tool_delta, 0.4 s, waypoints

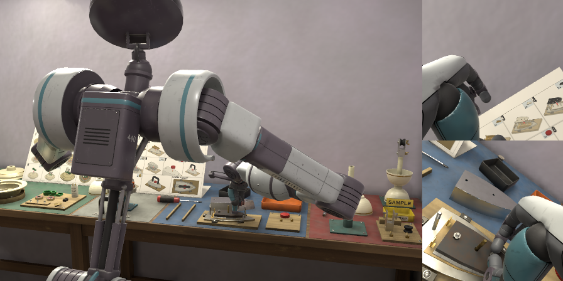R 102 638 1698, 0 100 0, 22 0 98, 0, tips 24 46 133, 27 70 136, 9 55 85. L -215 335 2043, 9 93 35, -24 36 -90, 39, tips 22 -17 145, 22 -99 147, 9 -54 92. Base. Camera 677, 0 20 98, 100 0 0

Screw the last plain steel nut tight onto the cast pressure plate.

R501501502500500460500t500496500i499503500m500500500 L500500500500500500501t500500501i500501500m500500500 B500500500
